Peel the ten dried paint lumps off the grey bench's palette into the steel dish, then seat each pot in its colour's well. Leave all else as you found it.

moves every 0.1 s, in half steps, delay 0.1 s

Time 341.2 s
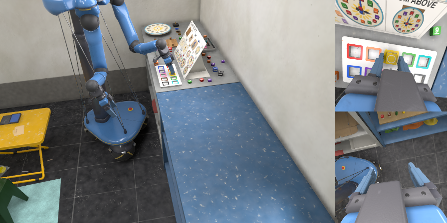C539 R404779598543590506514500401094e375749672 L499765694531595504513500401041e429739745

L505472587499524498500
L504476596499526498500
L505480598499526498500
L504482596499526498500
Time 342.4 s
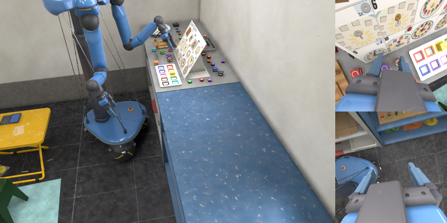C539 R404779598543590506514500401094e375749672 L502750756546586479456502410046e413748773

L510482598509524491500
L514486598510524493500
L522492596509526496500
L533500591510526497500
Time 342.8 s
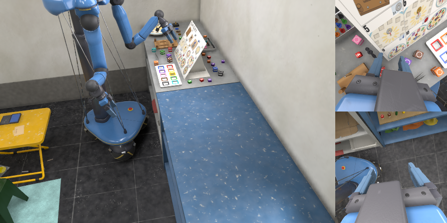C539 R404779598543590506514500401094e375749672 L505746778547584475440510421046e416747777

L548510581510524497500
L564522567507524501500
L576532550505526502500
L582540531504526503500
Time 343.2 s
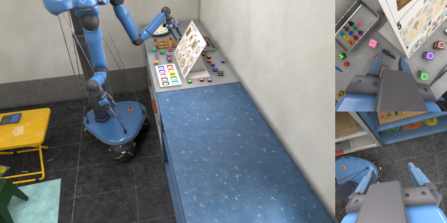C539 R404779598543590506514500401094e375749672 L516749795542586470425514435046e429744785

L582544518503524505500
L581546512503524510500
L571544508499522516500
L551540504497518521500
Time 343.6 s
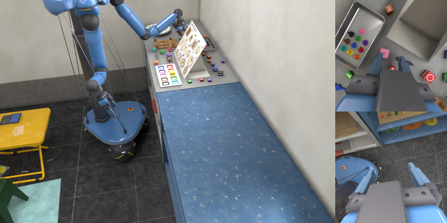C539 R404779598543590506514500401094e375749672 L534760799530588464413510451046e445736792

L528530502497512517500
L511514499499504507500
hold
hold
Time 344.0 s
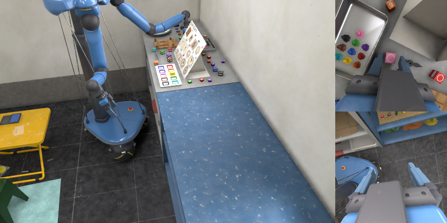C539 R404779598543590506514500401094e375749672 L540765800518590460409500458046e456727795

hold
hold
L502516499500498500500
L501530497500494500500
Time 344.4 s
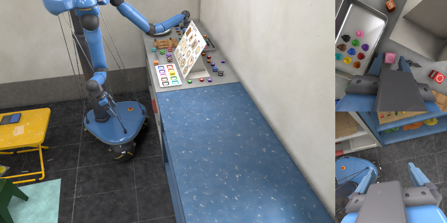C539 R404779598543590506514500401094e375749672 L540765800519590460410500457046e456728795

L501526497
L502516499500498500460
L500508500500500500460
L498504501500500500460
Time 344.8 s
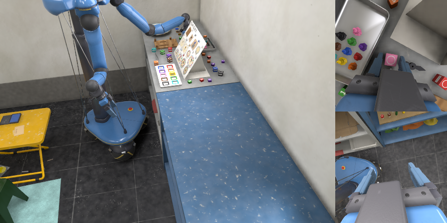C539 R404779598543590506514500401094e375749672 L540770800520590461411500455046e455728794

hold
L500500500
L500500500500500500467
hold
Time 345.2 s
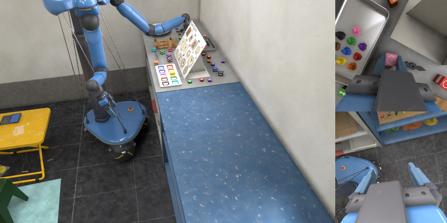C539 R404779598543590506514500401094e375749672 L540771800520590461411500455032e455729794

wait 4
L500480500
L496458500502498499500
L476442496502490495500
L451438491500482491500
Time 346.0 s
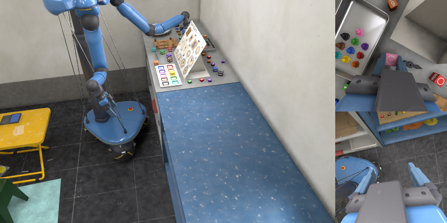C539 R404779598543590506514500401094e375749672 L539765800521590462412501453032e455729794

L426450489499478489500
L411466486500476491500
L405474479498476492500
L407476474497476495500
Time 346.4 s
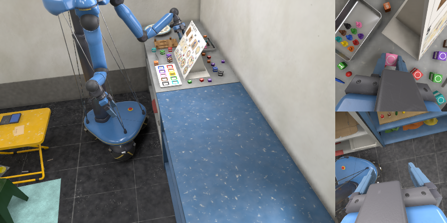C539 R404779598543590506514500401094e375749672 L522755797535588467421508439032e439739789

L411478463496476495500
L414482451496476497500
L422488436496476500500
L434494423495476503500
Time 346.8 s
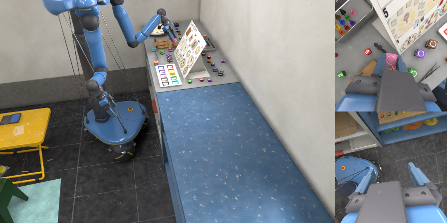C539 R404779598543590506514500401094e375749672 L503750788543586473435509425032e420746781

L449498414493476504500
L462504408494476505500
L472508402494476505500
L480510401495478507500
